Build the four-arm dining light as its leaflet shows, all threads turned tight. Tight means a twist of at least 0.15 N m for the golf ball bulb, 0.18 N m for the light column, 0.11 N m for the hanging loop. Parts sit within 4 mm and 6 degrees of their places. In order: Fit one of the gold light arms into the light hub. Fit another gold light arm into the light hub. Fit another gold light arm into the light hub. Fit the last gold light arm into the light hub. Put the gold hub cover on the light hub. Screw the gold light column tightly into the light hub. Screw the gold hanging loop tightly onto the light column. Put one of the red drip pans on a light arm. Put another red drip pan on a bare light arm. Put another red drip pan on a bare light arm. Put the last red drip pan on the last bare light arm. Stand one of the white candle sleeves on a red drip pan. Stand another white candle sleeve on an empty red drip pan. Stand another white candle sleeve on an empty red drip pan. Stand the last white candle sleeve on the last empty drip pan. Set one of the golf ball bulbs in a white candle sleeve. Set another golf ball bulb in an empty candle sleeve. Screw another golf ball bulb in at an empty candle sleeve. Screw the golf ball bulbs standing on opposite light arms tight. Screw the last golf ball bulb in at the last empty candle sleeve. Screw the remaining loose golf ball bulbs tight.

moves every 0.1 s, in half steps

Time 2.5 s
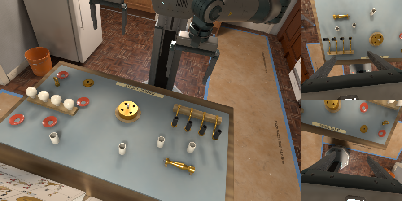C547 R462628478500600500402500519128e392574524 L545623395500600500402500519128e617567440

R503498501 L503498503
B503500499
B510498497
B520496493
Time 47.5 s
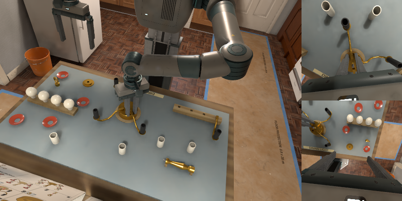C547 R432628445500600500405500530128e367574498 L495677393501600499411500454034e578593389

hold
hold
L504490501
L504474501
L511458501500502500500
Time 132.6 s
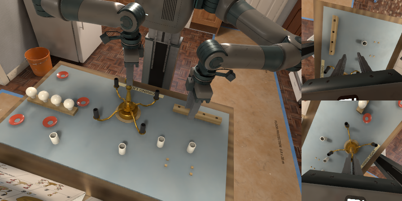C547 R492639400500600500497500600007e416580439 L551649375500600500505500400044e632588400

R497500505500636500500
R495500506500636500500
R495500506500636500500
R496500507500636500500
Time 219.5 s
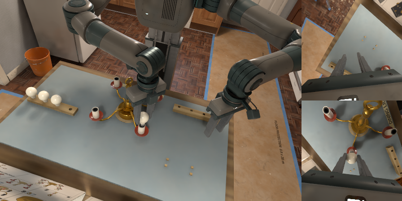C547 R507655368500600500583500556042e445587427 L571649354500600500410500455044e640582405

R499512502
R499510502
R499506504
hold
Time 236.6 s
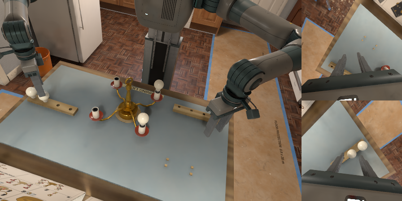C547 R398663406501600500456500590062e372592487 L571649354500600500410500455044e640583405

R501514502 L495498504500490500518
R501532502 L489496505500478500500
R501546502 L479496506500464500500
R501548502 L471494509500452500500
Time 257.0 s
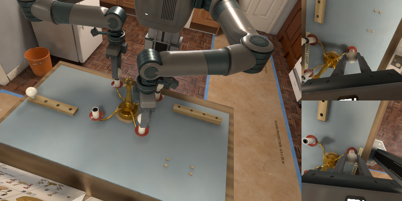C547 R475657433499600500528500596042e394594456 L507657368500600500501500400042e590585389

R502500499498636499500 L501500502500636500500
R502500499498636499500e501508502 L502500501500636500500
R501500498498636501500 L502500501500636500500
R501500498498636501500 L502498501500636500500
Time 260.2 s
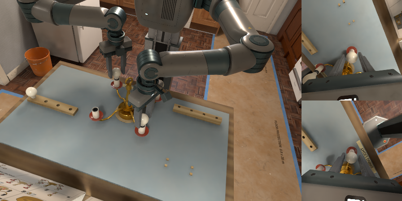C547 R475657433500600500583500556054e394595456 L507657368500600500437500422054e590584389

R501498502500364500500 L501498502498364501500
R501498502500364500500 L501498502498364501500
R501498502500364500500e500488500 L501498502500364500500
R501498502501366502500 L501498504501364502500
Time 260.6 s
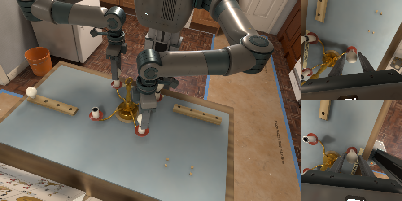C547 R475657433500600499514501599054e394594456 L507657368500600500516500401054e590585389

R501498502501366502500 L501498504500366500500
R503500503501366502500 L503500503498366501500
R502498501502364499500 L501498502498366501500e498500501
R501498502502364499500 L501498502500364500500
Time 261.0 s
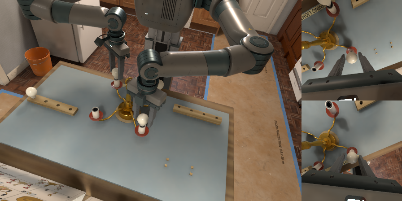C547 R475657433500600500429500570054e394592455 L507657368500600499589500454054e590585389

R501498502500366500500 L501498502500364500500
R501500504500366500500 L501500502500364500500
R501498502500364500500 L501498502498364501500
R501498502500364500500e499484498 L501496502498364501500e498500501
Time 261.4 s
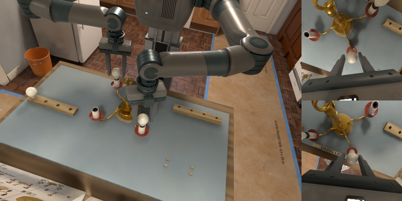C547 R475657433500600500400500494054e394591456 L507657368500600500594500535054e590586389

R501498502500364500500 L502498501500364500500
R501498502500366500500 L501498502500366500500
R501498502500374500500 L501496502500372500500
R501498502500412500500 L501498504500412500500
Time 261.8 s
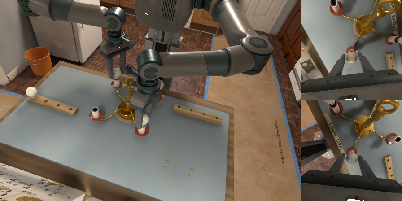C547 R475657433500600500434500425054e394588455 L507657368500600500540500592054e590586389

R501498502500454500500 L501498502500454500500
R501498502
L501498502
hold
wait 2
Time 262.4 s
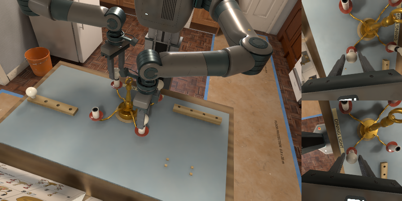C547 R475657433500600500444500417054e394588455 L507657368500600500529500596054e590586389

R501498502498546501481 L501498502500548500481
R501498502498594501500 L501498502500594500500
R501500502500626500500e504504499 L501498502500626500500
R501500502500634500500 L501498502500632500500
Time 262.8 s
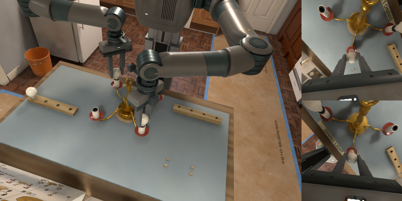C547 R475657433500600500409500459042e394589456 L507657368501600500574500567042e590586389

R501498504500634500492 L501498504500636500500
R503500503500636500500 L501498504500636500492e496494499
R503500503500636500500 L501498504500636500500
R502498501500636500500 L501498504500636500500
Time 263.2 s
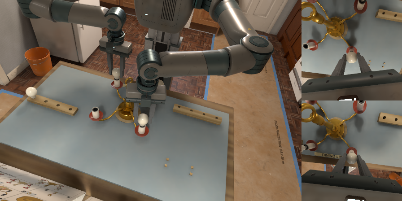C547 R475657433500600500408500540042e394590455 L507657368500600499599500490042e590585389

R501498502500636500500 L501498504500636500500
R501500502500636500500 L501498502500636500500
R501500502498636501500e497508503 L501500502502636499500
R502500501498634501500 L501500502502636499500
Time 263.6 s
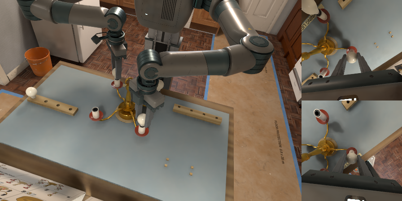C547 R475657433500600500468500595042e394593456 L507657368500600499559499419042e590585389

R502500499500634500500 L501498502500636500500
R502500499500636500500 L503498503500636500500
R502500499498636501500 L502498501500636500500
R502500499498636501500e497512503 L502500501499636498500
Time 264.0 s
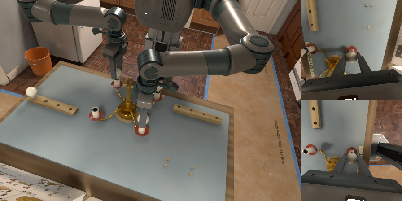C547 R475657433500600501548500588042e394595456 L507657368500600499480499402042e590585389

R502500499498636501500 L501500502499636498500
R502500499498636501500 L501498502499636498500
R502500499498636501500 L501498502499636498500
R502500499498636501500e499514502 L501500502500636500500
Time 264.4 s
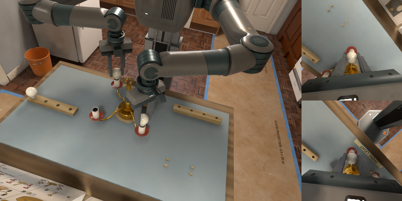C547 R475657433500600501597500523042e394597456 L507657368500600499414500449042e590585389

R502500499498634501500 L502500501500636500500
R502500499498634501500 L502500501500634500500
R502500499498636501500e502514501 L502498501499634498500e494494500
R502500499498636501500 L501498502499636498500
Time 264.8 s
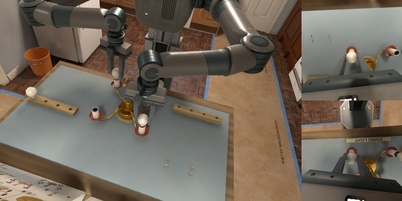C547 R475658433500600501583500444042e394599456 L507658368500600500404500529042e590585389

R502500499498636501500 L501498502499636498500
R502500499498628501500e501514502 L501498502499628498500
R502500499498590501500 L501498502499590498500
L502498501500546500500
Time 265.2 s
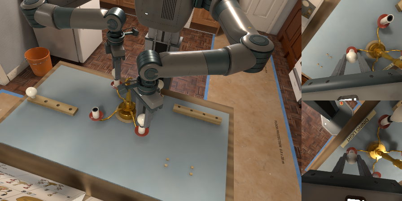C547 R475658433500600500529500404042e395601456 L507658368500600500444500583042e590584389

hold
hold
hold
R500498500498500501512 L501498502500500500512
hold
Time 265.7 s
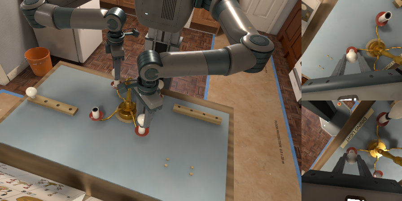C547 R475658433500600500526500403050e395601456 L507658368500600500447500585044e590584389

hold
hold
R501498504500492500500 L501498502498492501500
R501498504500452500500 L501498502498454501500
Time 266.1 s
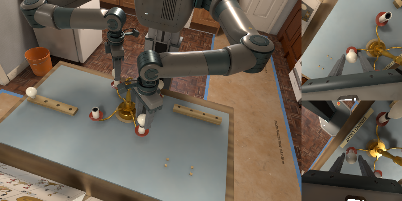C547 R475658433500600500527500404054e395601456 L507658368500600500446500584054e590584389

R501500504500408500500 L501498502500410500500
R501500502500378500500 L501498504500378500500
R501498502500368500500e498482499 L501498504500368500500
R502498501500366500500 L501498504500364500500e498498501
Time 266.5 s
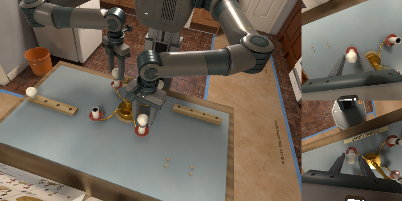C547 R475658433500600500579500439054e394600456 L507658368500600499407500536054e590585389

R502498501500364500500 L501498502501364502500
R501498502500364500500 L501498502501364502500
R501498502500364500500 L501500502500364500500
R501498502500364500500 L501498502500364500500
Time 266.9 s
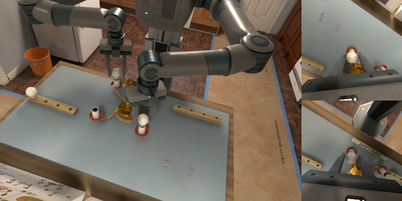C547 R475658433500600500598500518054e394597456 L507658368500600500411500454054e590585389

R501498502500364500500 L501498502500364500500
R501498502500364500500 L501498502498364501500
R501498502500364500500 L502498501498364501500e496498499
R501498502500364500500e499486498 L501498502498364501500
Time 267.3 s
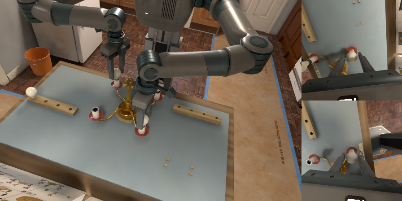C547 R475658433500600500553500585054e394595456 L507658368500600500474500403054e590585389

R501498502500364500500 L501498502501364502500
R501498502500364500500 L501496504501364502500
R501500504500364500500 L501498504501372502500
R501498504500364500500 L501498502500412500500
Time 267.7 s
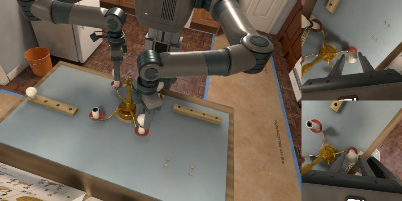C547 R475658433500600500472500596054e394593456 L507658368500600500554500416054e590585389

R501498502500372500500e503486497 L501498502500456500500
R501498502500412500500 L501498502
R501498502500456500500
hold
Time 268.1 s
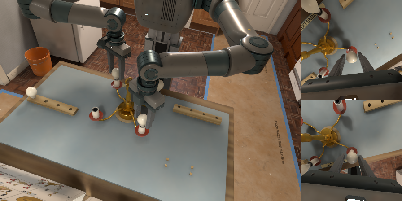C547 R475658433500600500424500565054e393591456 L507658368500600500569500428054e590586389

hold
hold
R502498501501500502481 L501498502500500500481
hold
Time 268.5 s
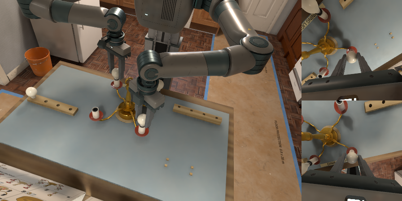C547 R475658433500600500422500563043e394591456 L507658368500600500569500428042e590586389

hold
hold
R500500500500508500500 L501498502500506500492
R500500500498546501492 L501498502500542500500
R501500502498590501500 L501500502500582500500
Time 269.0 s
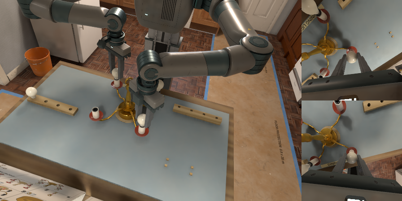C547 R475658433500600500424499566042e394591455 L507658368500600500567500426042e590586389

R501500502498622501500 L501500502500612500500
R502500501498634501500 L501500502500622500500e498496501
R502500501498636501500 L503498503500624500500
R502500501499636498500 L503498503500624500500
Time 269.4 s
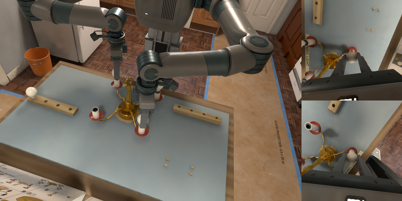C547 R475658433499600500497500600042e394593455 L507658368500600500498500400042e590585389

R501500502498636499500 L503500503500624500500
R500500500498636501500e497514503 L501500502500624500500
R500498500500636500500 L501500502499624498500
R502498499500636500500 L501498502499624498500
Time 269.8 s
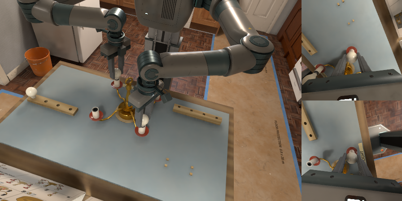C547 R475658433500600500572500569042e394596456 L507658368500600500429500429042e590585389

R502500501498636501500 L501498502499624498500
R502500501498632501500e502510499 L501498502500622500500
R501500502498616501500 L503498503500610500500
R500498500498596501500 L503498503500594500500e496496499
